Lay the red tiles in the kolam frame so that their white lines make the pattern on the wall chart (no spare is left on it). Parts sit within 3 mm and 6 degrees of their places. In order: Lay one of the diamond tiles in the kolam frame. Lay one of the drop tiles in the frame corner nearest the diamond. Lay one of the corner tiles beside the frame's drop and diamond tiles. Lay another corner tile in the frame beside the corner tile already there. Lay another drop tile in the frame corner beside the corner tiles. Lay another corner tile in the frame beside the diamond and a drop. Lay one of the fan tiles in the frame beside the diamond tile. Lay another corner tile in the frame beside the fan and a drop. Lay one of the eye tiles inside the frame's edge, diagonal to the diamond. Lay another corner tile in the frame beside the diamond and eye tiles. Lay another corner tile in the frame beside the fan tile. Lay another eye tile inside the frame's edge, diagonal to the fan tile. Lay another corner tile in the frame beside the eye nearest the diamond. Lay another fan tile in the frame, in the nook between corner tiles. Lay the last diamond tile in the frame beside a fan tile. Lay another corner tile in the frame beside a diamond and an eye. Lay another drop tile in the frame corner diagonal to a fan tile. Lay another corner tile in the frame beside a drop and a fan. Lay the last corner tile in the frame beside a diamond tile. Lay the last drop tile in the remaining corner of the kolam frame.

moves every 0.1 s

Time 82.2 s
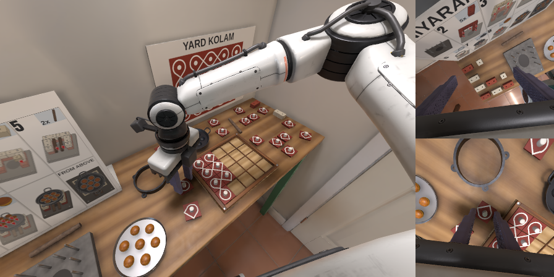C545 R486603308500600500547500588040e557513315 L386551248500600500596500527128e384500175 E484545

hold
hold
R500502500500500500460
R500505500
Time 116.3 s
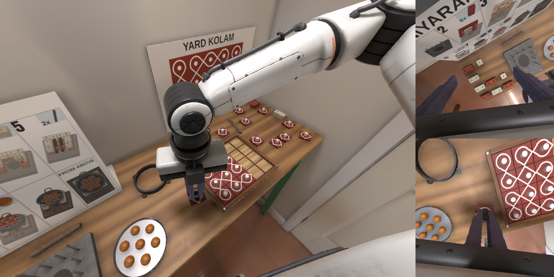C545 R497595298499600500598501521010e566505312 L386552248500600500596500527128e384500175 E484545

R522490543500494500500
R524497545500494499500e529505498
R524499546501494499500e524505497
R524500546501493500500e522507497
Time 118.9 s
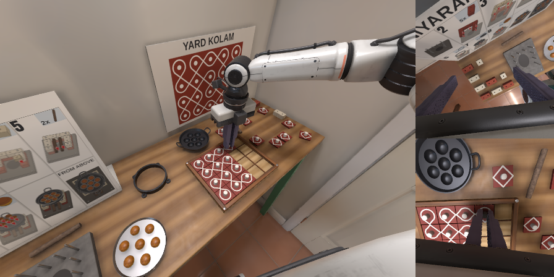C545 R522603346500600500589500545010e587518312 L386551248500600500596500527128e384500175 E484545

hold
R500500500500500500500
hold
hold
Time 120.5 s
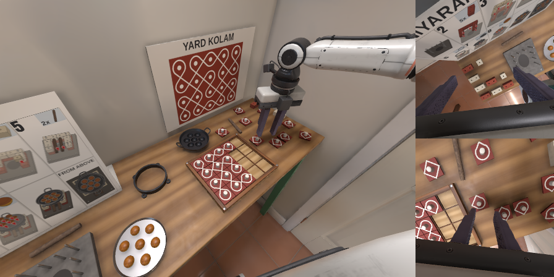C545 R556595353500600500599500513040e610517299 L386552248500600500596500527128e384500175 E484545

R547500510500512500500
R547500510500512500500
R547501510500512499500e512502489
R546501511500512499500
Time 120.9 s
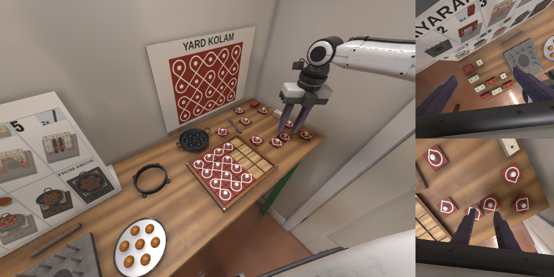C545 R577595358499600500600501495040e617520293 L386552248500600500596500527128e384500175 E484545

R546502511500512500500
R543507509500512500500
R537513508500511499500
R526516506500509499500
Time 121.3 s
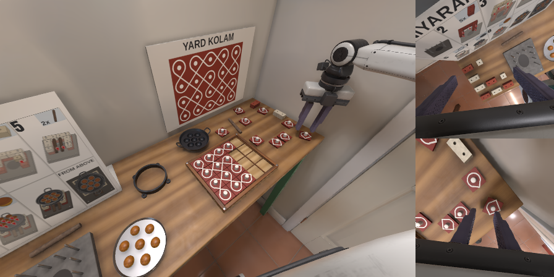C545 R598598362499600499597500475040e620523291 L386552248500600500596500527128e384500175 E484545

R513518503501506499500
R504514501
hold
R500501500500500500500
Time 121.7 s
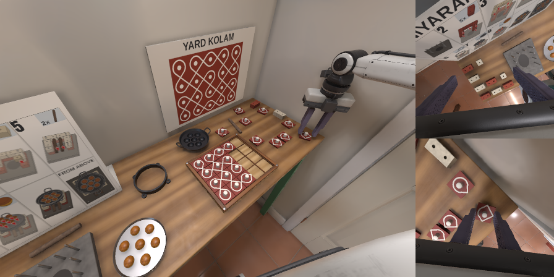C545 R602604363500600500595500470040e620525291 L386552248500600500596500527128e384500175 E484545

hold
hold
R500502500500500500460
R499504500
hold
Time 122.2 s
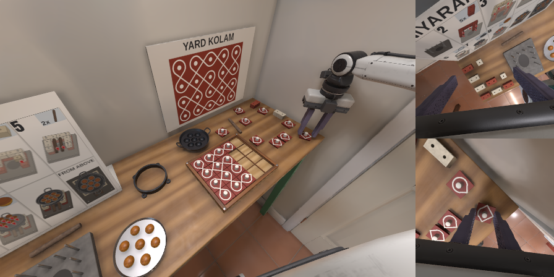C545 R602605363500600500595500469040e620525291 L386552248500600500596500527128e384500175 E484545

R500501500
hold
R500501500
hold
hold
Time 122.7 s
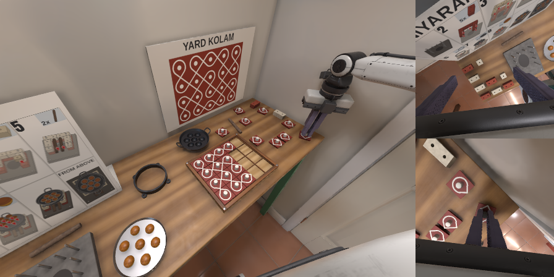C545 R602605363500600500595500469010e620525291 L386552248500600500596500527128e384500175 E484545

R499490500500496500500
R495480499500492500500e500490498
R484475494500488500500e501490497
R472475490500484500500e500492499
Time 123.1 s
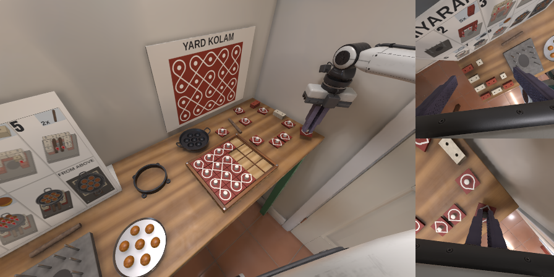C545 R598598362500600500598500480010e621522290 L386552248500600500596500527128e384500175 E484545

R461483486500482500500e498492501
R454491483499481500500
R451497482499481500500
R450499482499481500500
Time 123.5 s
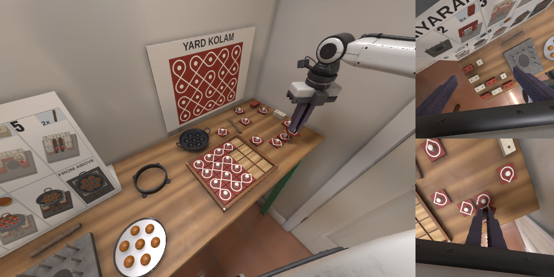C545 R580593355501600500600499509010e619519292 L386552248500600500596500527128e384500175 E484545

R449500482500481501500
R450500482500481501500e486493512
R450500482499481501500e482491514
R450500482499481501500e478491516
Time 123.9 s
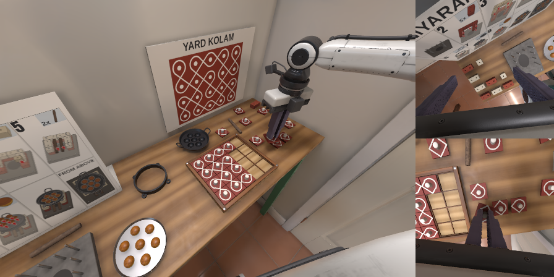C545 R557593347501600500593499537010e612517297 L386552248500600500596500527128e384500175 E484545

R449501482500481501500
R451502483500481500500
R457506484500482500500
R464509487500484501500
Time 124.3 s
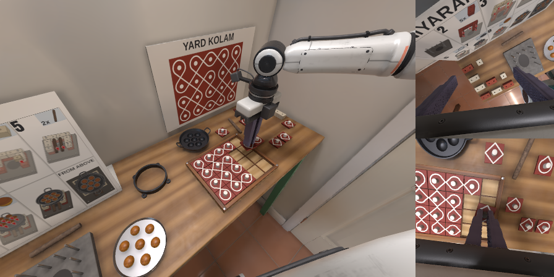C545 R536594340501600500578499562010e601515305 L386552248500600500596500527128e384500175 E484545

R476512492500487501500
R487513496500491501500
R494509498
R498503499500499500500
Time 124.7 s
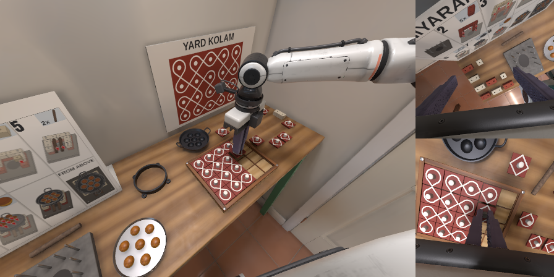C545 R529599337500600500569500572010e596516308 L386552248500600500596500527128e384500175 E484545

R500500500
hold
hold
hold
R500504500
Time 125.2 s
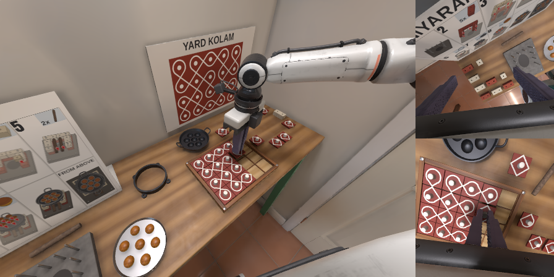C545 R529599337500600500569500573010e596516308 L386552248500600500596500527128e384500175 E484545

R501508500500499500500
R501510500e499502501
R500508500e498500501
hold
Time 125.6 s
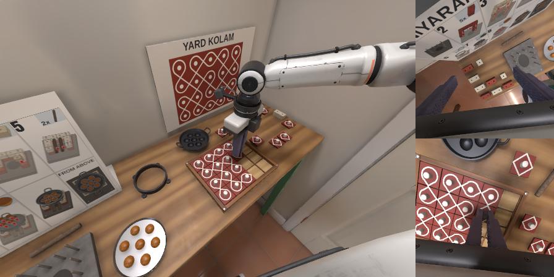C545 R529603337500600500568500573010e596517308 L386552248500600500596500527128e384500175 E484545

hold
R500501500500500500530
hold
hold
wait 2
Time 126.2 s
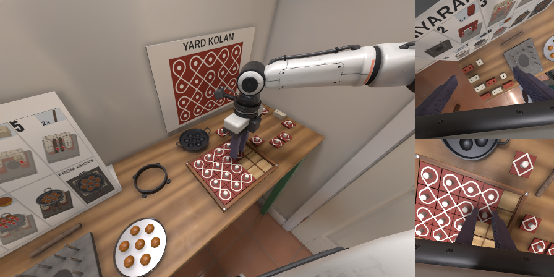C545 R529603337500600500568500573040e596517308 L386552248500600500596500527128e384500175 E484545

hold
R500498501
R499491503500502500500
R498484506500504500500
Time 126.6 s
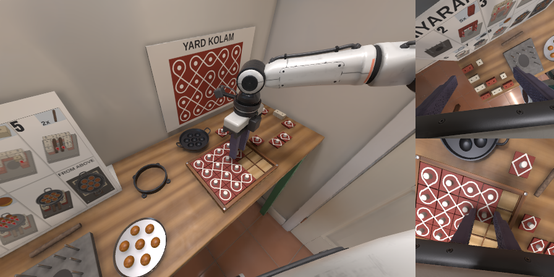C545 R529602338500600500569500572040e596517308 L386552248500600500596500527128e384500175 E484545

R494483516500507500500
R491486527500511500500
R488492534500513500500
R487497536500513500500e472500510
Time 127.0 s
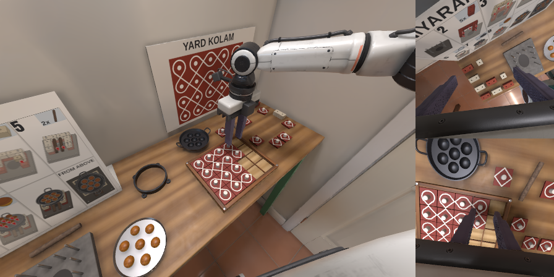C545 R525596348500600500579500561040e589516311 L386552248500600500596500527128e384500175 E484545

R487501537500513500500e470503510
R487504537501513500500e470506509
R489510534501512500500e471510508
R491515528501511500500e474512506
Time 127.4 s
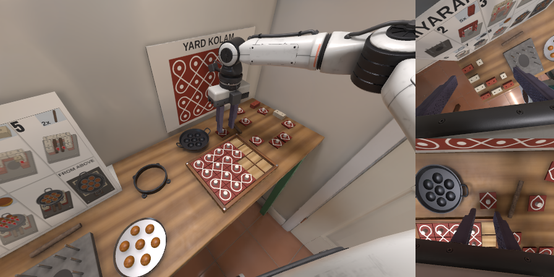C545 R520597362500600499588500547040e575519315 L386552248500600500596500527128e384500175 E484545

R494518517501508500500
R498517507501504500500
R500510502
hold
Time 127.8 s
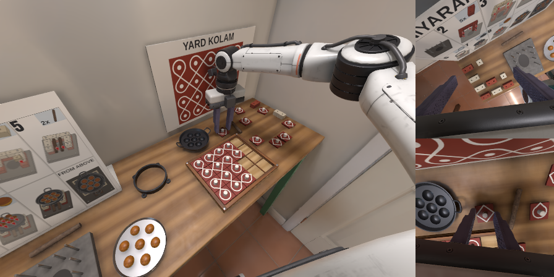C545 R518604368500600499593500538040e570523316 L386551248500600500596500527128e384500175 E484545

hold
R501503500501500500460
R501505499
hold
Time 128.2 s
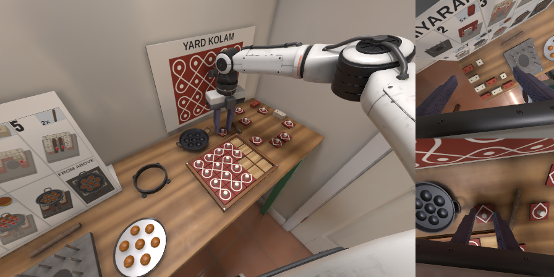C545 R519605369500600500593500538040e571523316 L386551248500600500596500527128e384500175 E484545

hold
hold
hold
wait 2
R500490499
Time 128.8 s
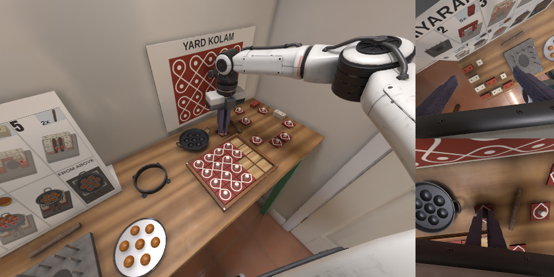C545 R519605368500600501593500538010e571523316 L386551248500600500596500527128e384500175 E484545

R502480495500501500500
R507474484
R513476472499501500500
R517483461499501500500e537481487
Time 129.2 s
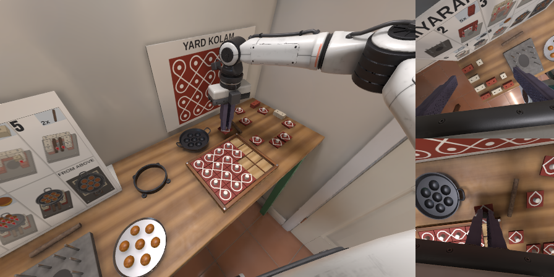C545 R522595362500600501593500537010e579517314 L386552248500600500596500527128e384500175 E484545

R521491453499501500500
R522498449
R522502449498501500500
R520506455e531499484
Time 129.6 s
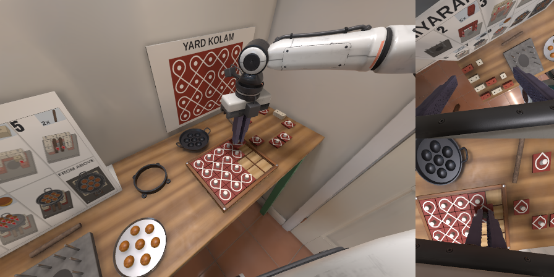C545 R530594340499600501594500535010e597513307 L386552248500600500596500527128e384500175 E484545

R516510463499501499500
R510514475499502499500
R506514487
R503509494
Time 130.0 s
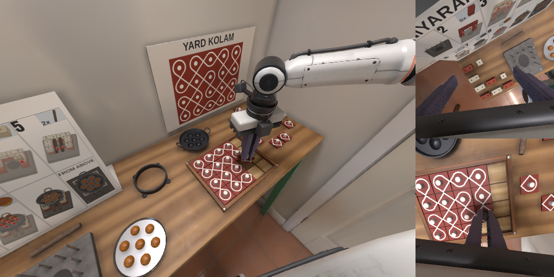C545 R535599329500600500594500533010e604515303 L386552248500600500596500527128e384500175 E484545

hold
hold
hold
R500505501
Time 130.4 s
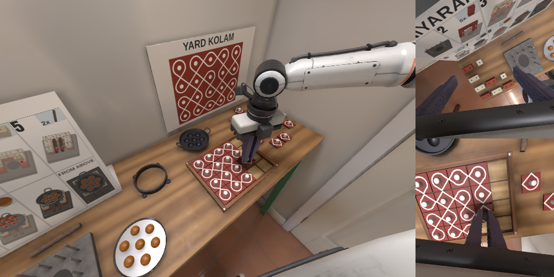C545 R536599328500600500594500533010e604515303 L386552248500600500596500527128e384500175 E484545

R500509500
R500509500
R500507500
hold
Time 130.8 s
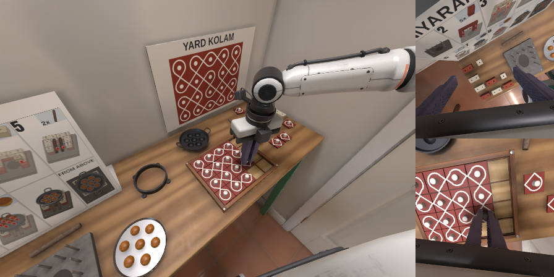C545 R536603329500600500594500533010e604516304 L386552248500600500596500527128e384500175 E484545

R500501500
R500501500
hold
R500501500500500500530
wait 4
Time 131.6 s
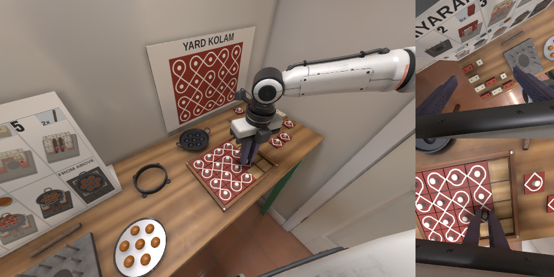C545 R536603329500600500594500534027e604517304 L386552248500600500596500527128e384500175 E484545

hold
R500498500
R501491502500501500500
R503484506
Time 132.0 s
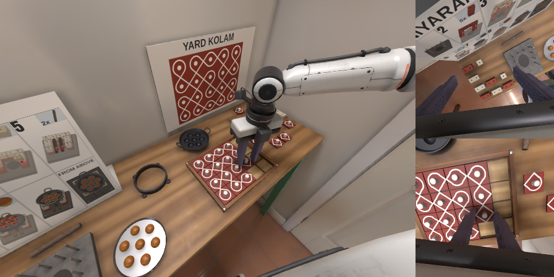C545 R536602329500600500594500533040e604516303 L386552248500600500596500527128e384500175 E484545

R509483515
R514486524500501500500e504495496
R517491530
R518495533500501500500
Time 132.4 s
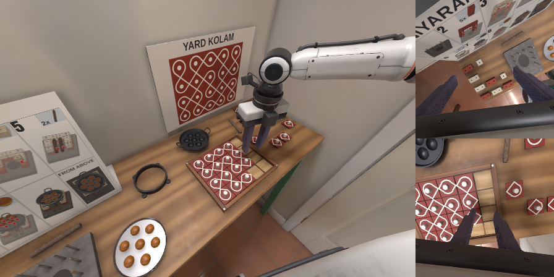C545 R540596336500600500595500532040e606515302 L386552248500600500596500527128e384500175 E484545

R519501534
R519505533
R517510529500501500500
R513514525
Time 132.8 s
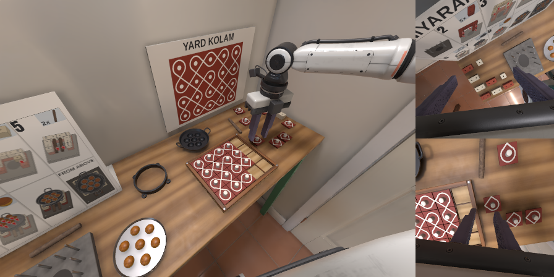C545 R549598352500600499595501531040e605517303 L386552248500600500596500527128e384500175 E484545

R508517515501501500500
R504517506
R501510502e498499501
R500503500e499497500
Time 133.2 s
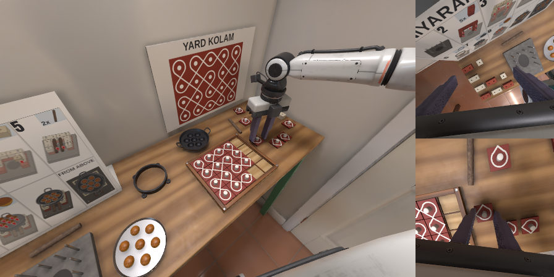C545 R552604356500600499595501530040e603520305 L386552248500600500596500527128e384500175 E484545

hold
hold
R500502500500500500460
R500504500
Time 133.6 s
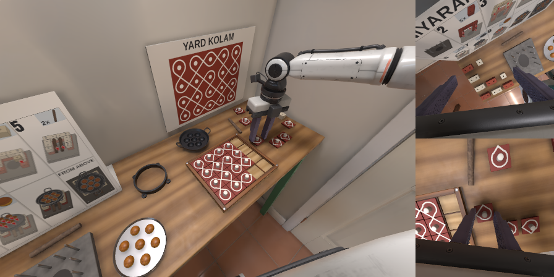C545 R552604356500600500595500530040e603519304 L386552248500600500596500527128e384500175 E484545

R500504500
hold
hold
hold
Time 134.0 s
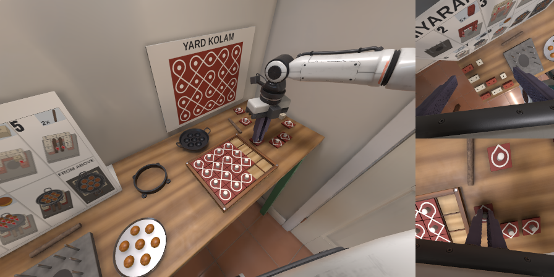C545 R552605356500600500595500530010e603520305 L386552248500600500596500527128e384500175 E484545

hold
hold
R499490499
R498480496
R496475485
